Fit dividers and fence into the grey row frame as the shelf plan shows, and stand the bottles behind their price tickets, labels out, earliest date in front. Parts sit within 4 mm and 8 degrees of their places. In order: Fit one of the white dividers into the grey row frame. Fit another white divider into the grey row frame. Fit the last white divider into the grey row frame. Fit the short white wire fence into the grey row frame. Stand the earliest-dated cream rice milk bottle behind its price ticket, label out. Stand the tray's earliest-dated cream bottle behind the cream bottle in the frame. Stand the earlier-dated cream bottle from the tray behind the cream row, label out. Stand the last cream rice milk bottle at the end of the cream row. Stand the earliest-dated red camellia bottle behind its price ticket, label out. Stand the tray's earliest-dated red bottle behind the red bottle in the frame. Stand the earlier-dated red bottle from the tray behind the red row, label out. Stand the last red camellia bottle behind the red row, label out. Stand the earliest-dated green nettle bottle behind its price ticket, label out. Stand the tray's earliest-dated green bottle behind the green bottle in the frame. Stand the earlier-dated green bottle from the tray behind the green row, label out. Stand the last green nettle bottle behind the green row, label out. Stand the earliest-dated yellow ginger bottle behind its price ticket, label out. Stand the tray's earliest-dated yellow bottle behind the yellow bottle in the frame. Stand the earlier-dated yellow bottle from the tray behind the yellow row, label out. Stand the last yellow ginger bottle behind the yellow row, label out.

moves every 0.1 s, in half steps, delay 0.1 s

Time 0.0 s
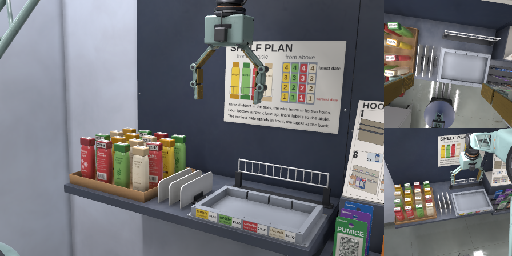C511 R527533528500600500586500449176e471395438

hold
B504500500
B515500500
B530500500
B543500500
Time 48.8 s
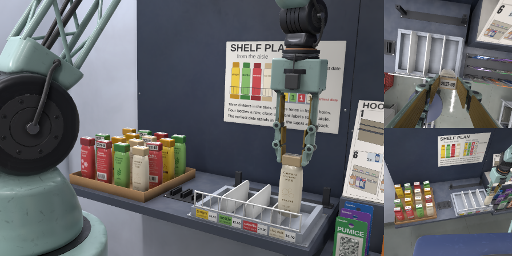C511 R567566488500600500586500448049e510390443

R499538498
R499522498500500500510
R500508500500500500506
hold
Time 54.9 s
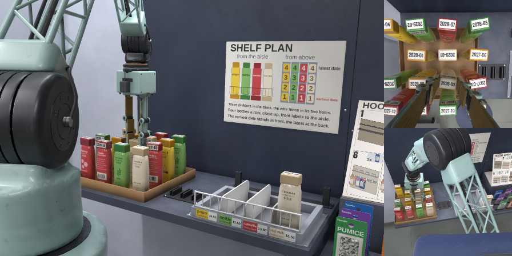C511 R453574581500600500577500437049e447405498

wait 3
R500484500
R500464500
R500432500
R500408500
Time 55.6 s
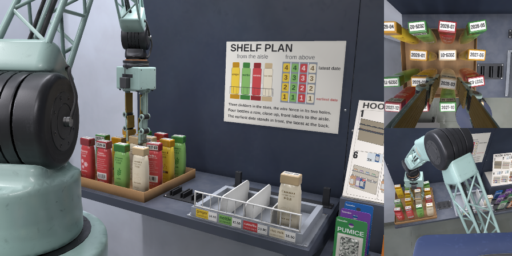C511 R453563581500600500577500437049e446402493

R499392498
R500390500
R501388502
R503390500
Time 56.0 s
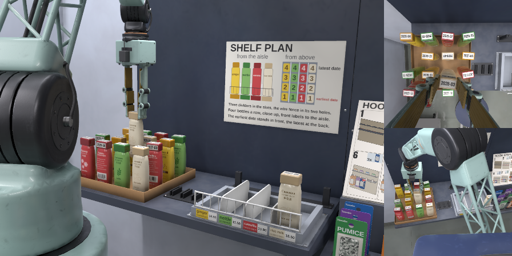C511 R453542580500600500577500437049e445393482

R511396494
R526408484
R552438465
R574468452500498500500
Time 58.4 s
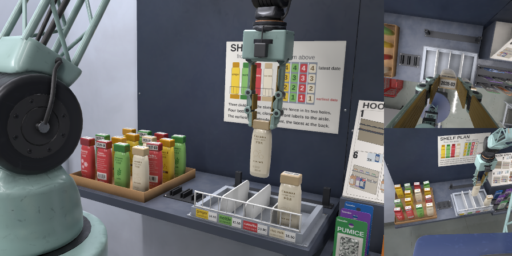C511 R559545510499600501586502449049e495384446

R583526447
R576524453
R554516465
R533510478
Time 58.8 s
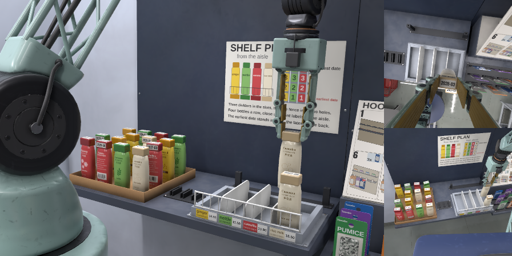C511 R573550501499600501586502449049e505388444

R515504490
R504502499
hold
hold
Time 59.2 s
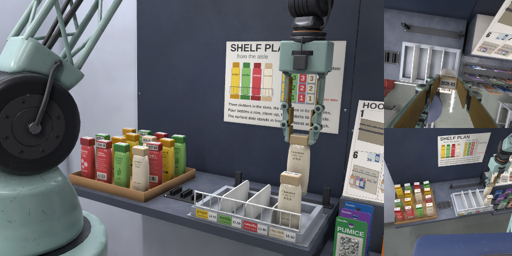C511 R574550500500600500586500449049e506388444

R499518498
R496540495
R495566491
R493578488
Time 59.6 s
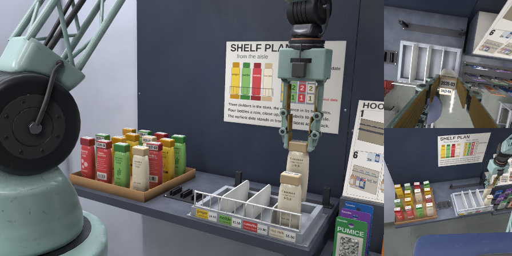C511 R573561499500600500586500449049e509391446

R495576491
R496558495
R497538497
R499524498500500500510
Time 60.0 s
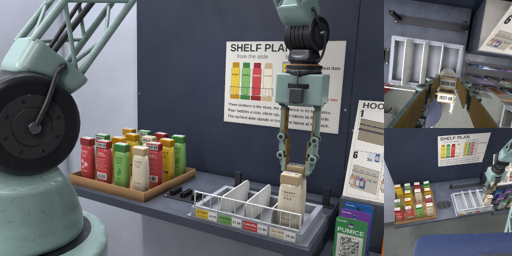C511 R573572498500600500586500449049e515396451

R499510498500500500506
hold
hold
hold
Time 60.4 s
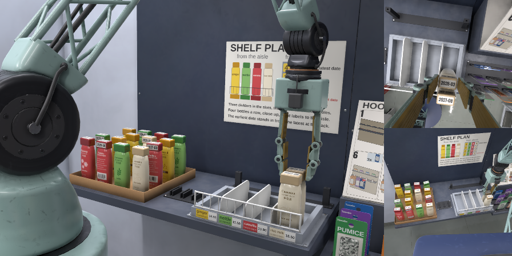C511 R573574498500600500586500449055e516397451

hold
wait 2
R500482500
R498466504
R480458517
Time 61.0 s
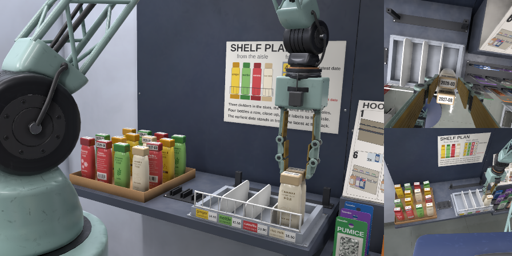C511 R573570498500600500586500449055e514395450

R463464533
R442476553
R427488565500500500507
R419498572
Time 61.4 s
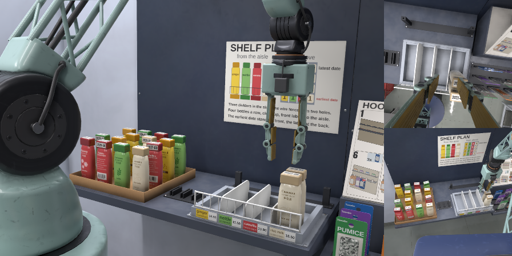C511 R559564510501600500586499448061e504392453

R419498572
R419500572
R419502572
R419500572
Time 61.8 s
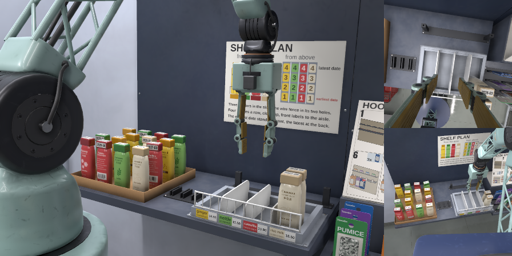C511 R541564526502600499586498448062e494392462

R420500573
R420502573
R419502572
R419502572
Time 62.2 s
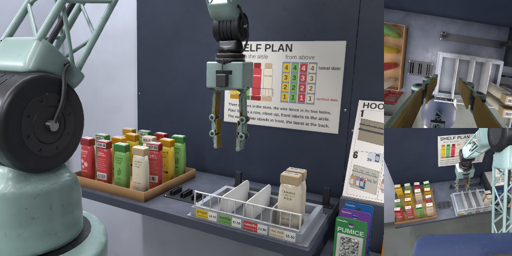C511 R526564540502600499586498448062e485393471

R419500572
R419502572
R420502573
R420502573
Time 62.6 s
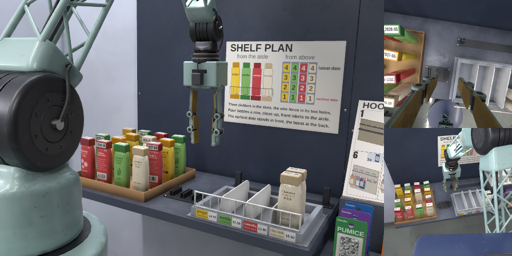C511 R506564558502600499586498448062e475396479

R421502570
R421500570
R420500573
R420502573
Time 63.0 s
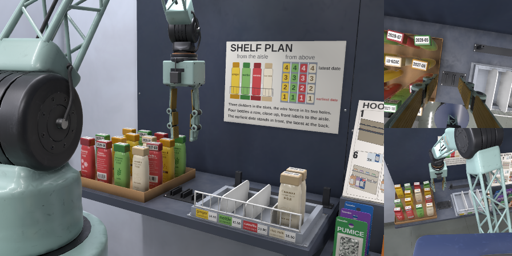C511 R489565573502600499586498448062e466400488

R419502572
R421500570
R421502570
R428502567
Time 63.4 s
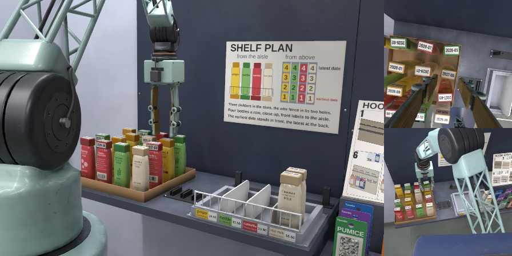C511 R471564589501600499586498448062e457406497

R436502558
R455502543
R472500526
R489500512
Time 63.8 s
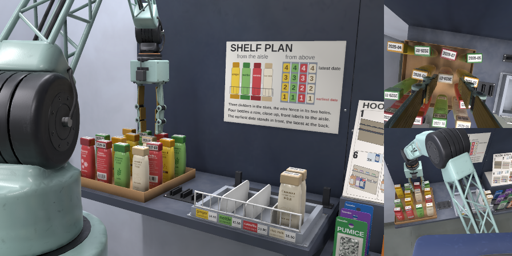C511 R462565596501600499586498448062e451411503

hold
hold
hold
hold
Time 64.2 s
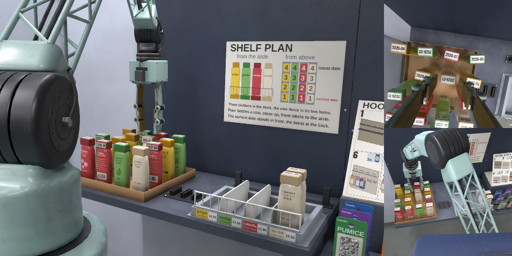C511 R462565597501600500586500449062e451410502

R501516502
R501532502
R501540502
R500536500500498500497
